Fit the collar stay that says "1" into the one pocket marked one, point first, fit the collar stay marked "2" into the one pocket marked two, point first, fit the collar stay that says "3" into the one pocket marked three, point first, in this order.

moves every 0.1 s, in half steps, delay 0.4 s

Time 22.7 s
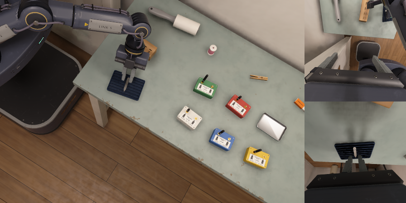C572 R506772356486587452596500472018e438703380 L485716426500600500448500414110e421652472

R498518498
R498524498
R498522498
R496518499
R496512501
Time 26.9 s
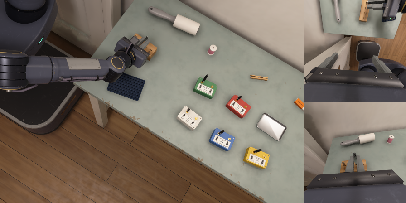C572 R523758391551546573582500443008e429690327 L485716426500600500448500414110e421652472

hold
R498498500
hold
hold
R498504500
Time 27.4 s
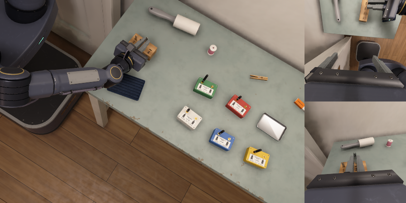C572 R523759391554536576582499443008e429697319 L485716426500600500448500414110e421652472

R498508500502500502500
R498510500
R496508501
R496508501
R498508498
R498506498
R498506498
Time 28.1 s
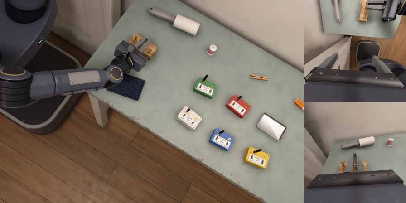C572 R523761391553535577582501443008e430699319 L485716426500600500448500414110e421652472

R498508500
R498510498
R498510498
R498510498
R498510500
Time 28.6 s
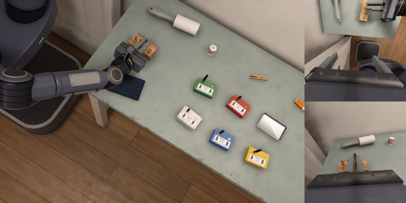C572 R523763391553535577582501443008e431701319 L485716426500600500448500414110e421652472

R498510500
R498510500
R498510500
R498510500
R498508500
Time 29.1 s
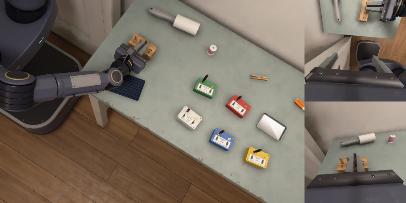C572 R523766391553535577582501443008e431703318 L485716426500600500448500414110e421652472

R498504498
hold
hold
hold
R498498500500500500510
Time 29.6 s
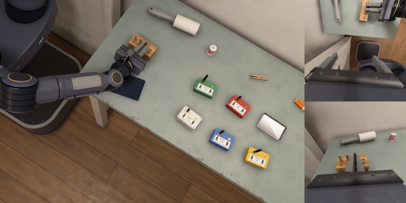C572 R523769391553535577582501443008e432705318 L485716426500600500448500414110e421652472

R498498500500500500506
hold
hold
R492492493
R484480481
R477466470
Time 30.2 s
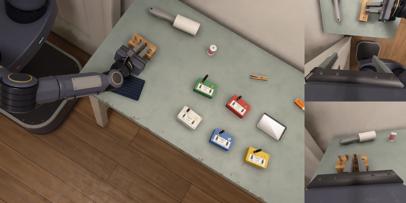C572 R523769391553536577582501443018e432705318 L485716426500600500448500414110e421652472

R471452461
R471436459500498500540
R474422463500498500540
R478420472500500500540
R481428479500500500540
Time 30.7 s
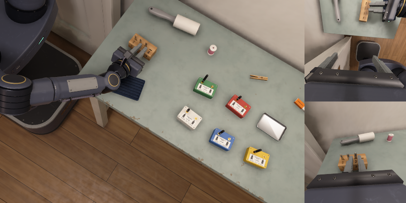C572 R520765387554535577582501443014e429702316 L485716426500600500448500414110e421652472

R486440485500500500540
R489454488500500500540
R492470491500500500540
R495486497500498500540
R498494498500500498540
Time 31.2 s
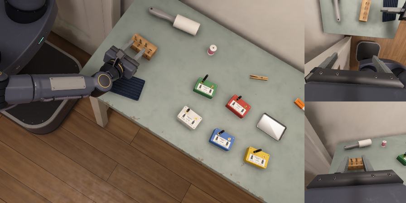C572 R514745378553536577582501443054e418685314 L485716426500600500448500414110e421652472

R498498500500500498531
R498500500500500500500
hold
hold
hold
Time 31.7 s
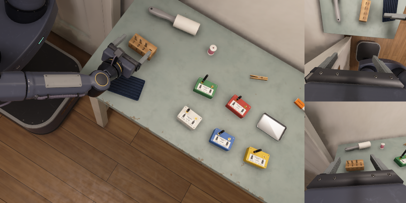C572 R513741377553536577582500443094e416682314 L485716426500600500448500414110e421652472

hold
hold
hold
hold
hold
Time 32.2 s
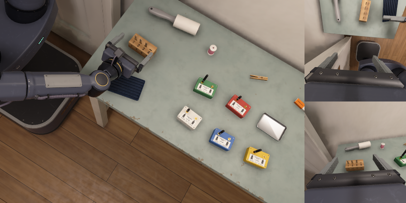C572 R514742377553536577582500443110e416683314 L485716426500600500448500414110e421652472

hold
hold
hold
hold
hold
